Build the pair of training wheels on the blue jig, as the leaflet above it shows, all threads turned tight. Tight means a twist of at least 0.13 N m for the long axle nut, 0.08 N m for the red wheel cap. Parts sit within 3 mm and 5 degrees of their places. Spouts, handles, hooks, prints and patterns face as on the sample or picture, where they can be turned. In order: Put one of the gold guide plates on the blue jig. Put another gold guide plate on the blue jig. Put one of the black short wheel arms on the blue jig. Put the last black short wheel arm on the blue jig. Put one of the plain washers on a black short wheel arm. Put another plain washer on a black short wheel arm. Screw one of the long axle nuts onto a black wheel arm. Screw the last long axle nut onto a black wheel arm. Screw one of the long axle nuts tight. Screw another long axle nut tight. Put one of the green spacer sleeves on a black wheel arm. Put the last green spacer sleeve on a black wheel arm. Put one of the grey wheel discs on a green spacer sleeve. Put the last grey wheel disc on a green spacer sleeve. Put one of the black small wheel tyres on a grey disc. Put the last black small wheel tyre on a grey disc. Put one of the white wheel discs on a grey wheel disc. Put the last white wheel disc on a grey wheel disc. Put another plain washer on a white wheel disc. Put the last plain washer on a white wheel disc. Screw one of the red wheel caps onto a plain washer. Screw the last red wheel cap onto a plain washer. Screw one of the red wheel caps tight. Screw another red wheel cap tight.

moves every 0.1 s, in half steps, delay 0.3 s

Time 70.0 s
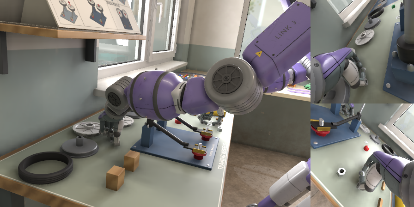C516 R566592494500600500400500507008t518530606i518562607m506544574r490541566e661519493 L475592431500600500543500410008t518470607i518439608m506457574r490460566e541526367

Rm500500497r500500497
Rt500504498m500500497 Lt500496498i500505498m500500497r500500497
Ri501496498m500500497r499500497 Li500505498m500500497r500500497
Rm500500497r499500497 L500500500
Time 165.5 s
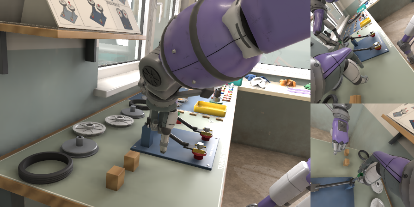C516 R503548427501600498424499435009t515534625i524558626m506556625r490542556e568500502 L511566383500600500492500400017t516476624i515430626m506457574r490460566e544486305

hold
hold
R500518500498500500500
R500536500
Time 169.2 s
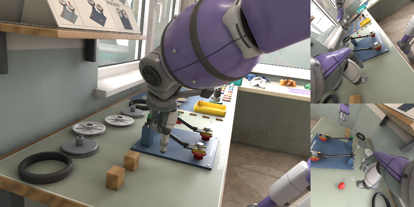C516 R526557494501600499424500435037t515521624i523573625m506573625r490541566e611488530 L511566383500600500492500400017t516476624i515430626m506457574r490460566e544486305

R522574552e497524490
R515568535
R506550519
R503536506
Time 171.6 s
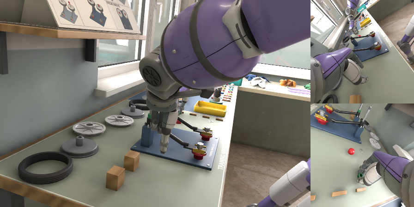C516 R535587516500600500424500435012t515530624i524558626m506557626r490541566e612500525 L511566383500600500492500400017t516476624i515430626m506457574r490460566e544486305

R498474500t502511498
R500478500r500500497
R500488500r500500497
R500494500t503510497
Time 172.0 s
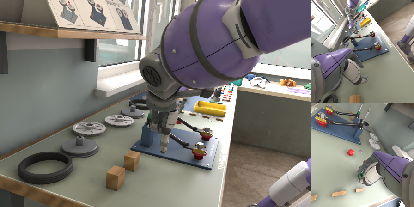C516 R535584516500600500424500435009t514533624i525556626m506557625r490541564e613499526 L511566383500600500492500400017t516476624i515430626m506457574r490460566e544486305

Rr500501497
Rm500496498
R500498500t503511497i497492497r500501497
R498480498
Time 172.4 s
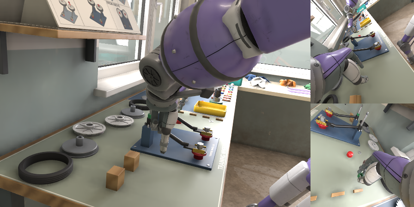C516 R535582516500600500424500435009t514533625i525556626m506557625r490541560e614497527 L511566383500600500492500400017t516476624i515430626m506457574r490460566e544486305

R497456494r500501498
R493432483t504512497
R490420471500500500500r500501499e513454517
R484416454
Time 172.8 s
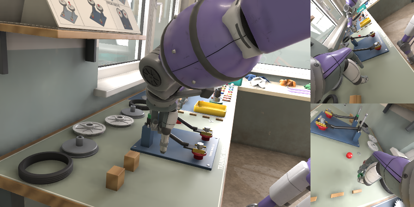C516 R534577516500600500424500435009t514533625i524556626m506557625r490542557e615495528 L511566383500600500492500400017t516476624i515430626m506457574r490460566e544486305

R479422440t503513496i498491497m500496498
R476436430
R470442425
R469450417498500500500m500495498
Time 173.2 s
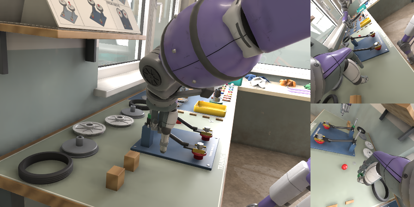C516 R532562508500600500424500435009t515533625i524556626m506557625r490543556e617487531 L511566383500600500492500400017t516476624i515430626m506457574r490460566e544485305

R467456413
R466464411
R466472411e443510487
R466478411
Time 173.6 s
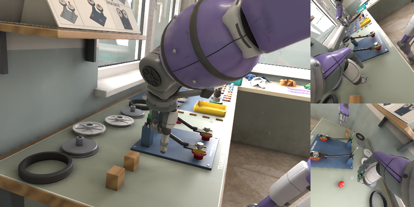C516 R526550491500600500424500435009t515533625i524557626m506557625r490543556e612486531 L511566383500600500492500400017t516476624i515430626m506457574r490460566e544486305

R467486417498500500500
R472494429
R480502448
R488510471500500502500
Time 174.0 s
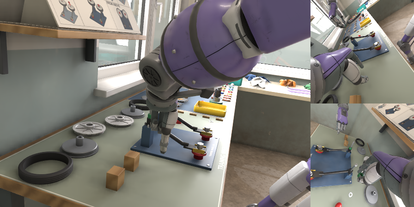C516 R519544472500600500424500435009t515533625i524557626m506557625r490543556e601488528 L511566383500600500492500400017t516476624i515430626m506457574r490460566e544486305

R495516488
R498512496
hold
hold
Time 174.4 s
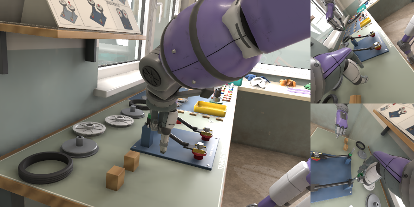C516 R515546462500600499424499435009t515533625i524557626m506557625r490543556e592493523 L511566383500600500492500400017t516476624i515430626m506457574r490460566e544486305

R502504502
R502508502498500498500
R502510502
R500510500
R500510500
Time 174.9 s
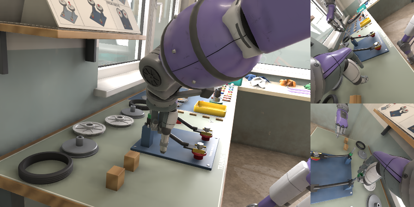C516 R515546462499600499424499435009t515533625i524557626m506557625r490543556e592493523 L511566383500600500492500400017t516476624i515430626m506457574r490460566e544486305

R500508500
R500506500t504512496i497489496
hold
hold
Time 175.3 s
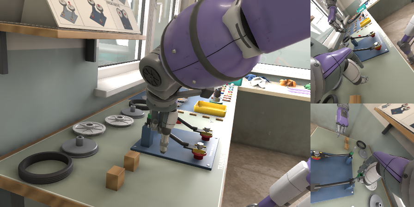C516 R515548462500600498424499435009t515533625i524557626m506557625r490543556e592494523 L511566383500600500492500400017t516476624i515430626m506457574r490460566e544486305

hold
R500518500t502513496i498490496m500497498
R500536500
R500550500
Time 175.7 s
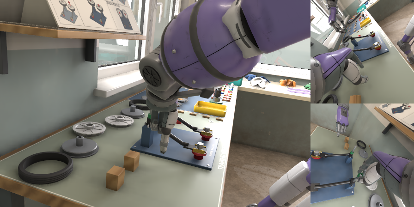C516 R515549462500600498424499435009t516533624i524556626m506556625r490543556e592494523 L511566383500600500492500400017t516476624i515430626m506457574r490460566e544486305

R500552502
R500546500
R500532500500500500500e496506496
R500518500
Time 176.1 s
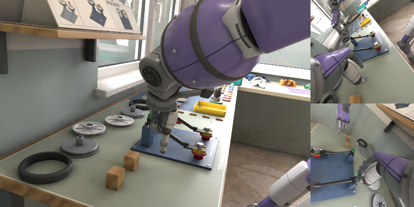C516 R515556462501600498424499435009t515533624i525556626m507557625r490543556e593497521 L511566383500600500492500400017t516476624i515430626m506457574r490460566e544486305

hold
hold
Rt503510498i498493498m500497500
Rt501503499i499498499m500499500
